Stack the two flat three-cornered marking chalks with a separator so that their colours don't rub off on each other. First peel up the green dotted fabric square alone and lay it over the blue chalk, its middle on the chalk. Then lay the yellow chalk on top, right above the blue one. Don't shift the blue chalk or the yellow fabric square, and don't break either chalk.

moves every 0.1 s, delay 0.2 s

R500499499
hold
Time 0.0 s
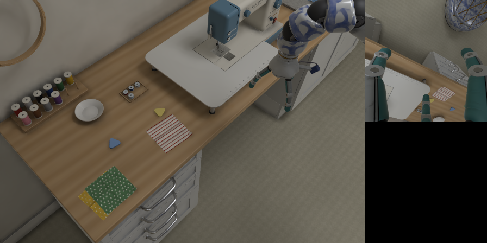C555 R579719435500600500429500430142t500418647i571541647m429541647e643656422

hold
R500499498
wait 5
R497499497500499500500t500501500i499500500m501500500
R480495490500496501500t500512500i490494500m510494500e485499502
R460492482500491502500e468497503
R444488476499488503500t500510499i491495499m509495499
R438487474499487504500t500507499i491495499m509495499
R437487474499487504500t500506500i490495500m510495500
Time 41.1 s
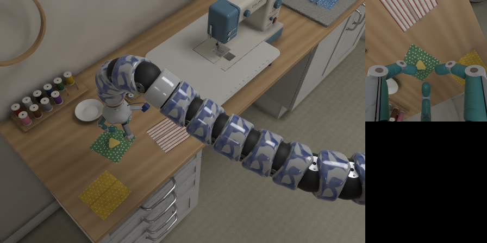C555 R451740410500600500457500410038t500473632i523513632m476513632e508676379

hold
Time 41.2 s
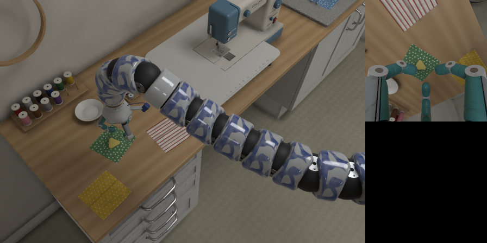C555 R451740410500600500457500410038t500473632i523513632m476513632e508676379

done
